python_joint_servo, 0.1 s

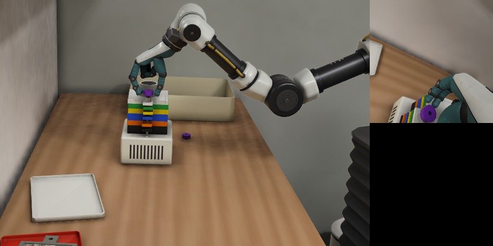R joints 63 4 71 -12 -96 19, 668 -311 209, 0 0 -100, 89 -45 0, 33, tips 15 23 124, 24 71 125, 6 71 125, -10 41 63, -22 40 57. Torso joints 297. Base. Camera 948 1263 623, -23 -93 -30, -97 22 5
arm.servo_j([1.101, 0.076, 1.246, -0.207, -1.669, 0.327])
arm.gripper.move(0.033)
arm.move_thumb(0.015, 0.023, 0.124)
arm.move_index(0.024, 0.071, 0.125)
arm.move_middle(0.006, 0.071, 0.125)
arm.move_ring(-0.010, 0.041, 0.063)
arm.move_little(-0.022, 0.040, 0.057)
torso.move(0.297)
base.move(0.000, 0.000, 0.000)

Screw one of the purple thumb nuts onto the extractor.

arm.servo_j([1.103, 0.193, 1.290, 0.209, -1.680, -0.091])
arm.move_index(0.024, 0.072, 0.125)
arm.move_middle(0.007, 0.072, 0.125)
arm.move_ring(-0.010, 0.041, 0.065)
arm.move_little(-0.022, 0.040, 0.058)
